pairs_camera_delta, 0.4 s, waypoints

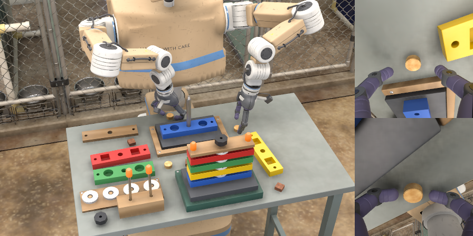R -28 -3 2048, 10 63 77, -89 -29 36, 41, tips 0 -29 130, 0 28 130. L 221 18 1966, -20 76 62, 5 64 -77, 63, tips 0 40 146, 0 -39 147. Base. Camera 2168, -1 -77 -64

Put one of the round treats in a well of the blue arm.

R: position x=+0 y=-1 z=+0 rotation rx=-0.5 ry=-0.3 rz=-0.3 grip=-12 thumb thumb_x=+0 thumb_y=+2 thumb_z=+0 index index_x=+0 index_y=-3 index_z=+0 | L: grip=+1 thumb thumb_x=+0 thumb_y=+0 thumb_z=+0 index index_x=+0 index_y=-1 index_z=+0 | base forward=+0 left=+0 turn_left=+0.0
